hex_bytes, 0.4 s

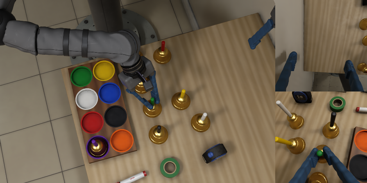R 12 1126 346, 32 87 -38, -76 0 -65, 11. L 367 957 481, 0 100 0, -98 0 -19, 124. Camera 1199, -3 95 32, 100 3 0

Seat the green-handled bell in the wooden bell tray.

7D78945DD80E7FB7E6FFF800800800800800800000
